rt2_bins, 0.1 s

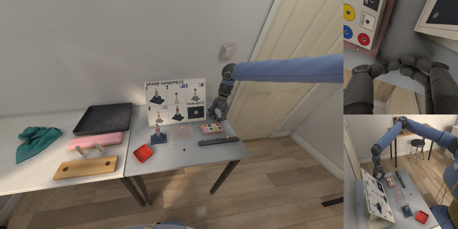R 800 -272 3, -1 0 -100, 84 55 -1, 0, tips 0 -13 159, 15 10 160, -15 8 160. Base. Camera 141 2 597, 75 7 -66, 9 -100 0

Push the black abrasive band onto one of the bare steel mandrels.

0 128 128 128 128 128 128 253 128 128 128 128 128 128 128 128 128 128 128 128
